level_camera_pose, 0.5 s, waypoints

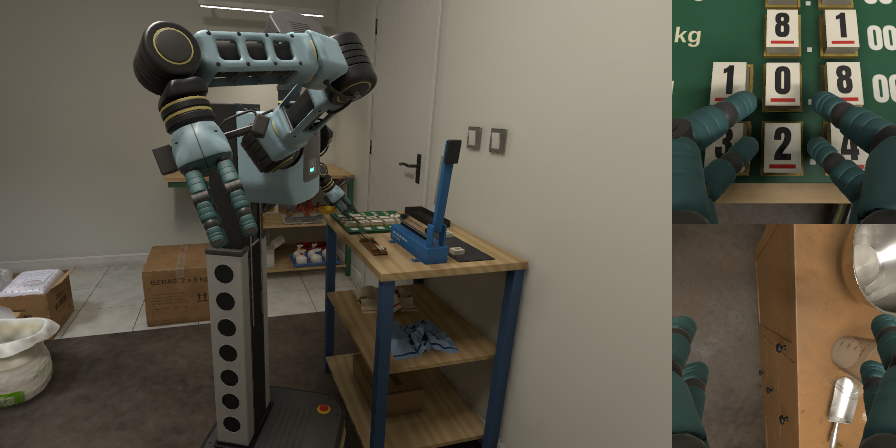R -124 148 491, 37 91 -20, 22 -30 -93, 112, tips 19 -66 131, 19 66 131, -19 66 131, -19 -66 131. L 67 411 1682, 62 77 17, 26 0 -97, 35, tips 19 26 131, 19 -26 131, -19 -27 131, -19 25 131. Base. Camera 468, 1 27 96, 100 -2 0
R469537373537591480522470407112t500500500i500500500m500500500r500500500 L517603670562577517526500403035t500500500i500500500m500500500r500500500 B500500500

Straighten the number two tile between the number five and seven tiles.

L517593670562577517526500403079t500522500i500478500m500479500r500523500
